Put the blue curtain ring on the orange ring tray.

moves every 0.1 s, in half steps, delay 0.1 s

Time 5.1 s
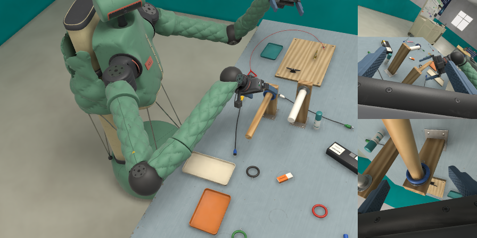C548 R560792532562574525424550541110e440774429 L595742600505507400406467493110e542840708

hold
hold
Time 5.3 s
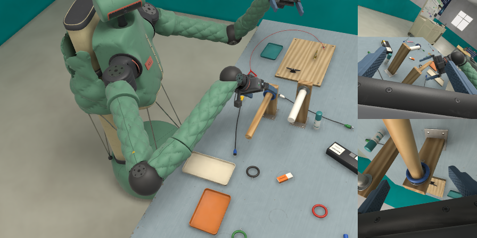C548 R560792533562574525424550541110e440774429 L595742600505507400406467493110e542840708

hold
R508508508500500502467
R520522513
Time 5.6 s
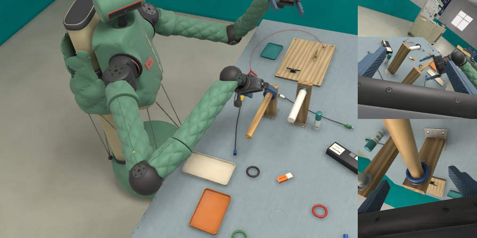C548 R560792533562574525424550541110e441774429 L595742600505507400406467493110e542840708

R525530514
R526530512
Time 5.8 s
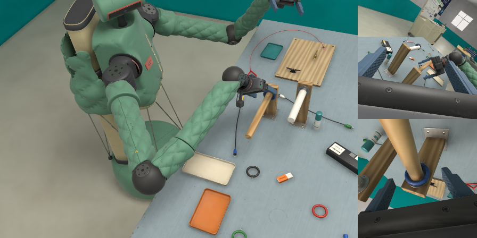C548 R563796534562575525423549541077e445775430 L595742601505507400406466493110e542840708

R520524513
R516518510
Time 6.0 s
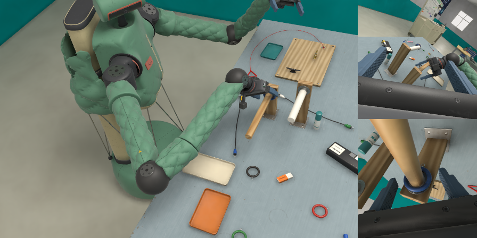C548 R566799535562575525423549541077e447776431 L595742600505507400406466493110e542840708

R509510506
hold
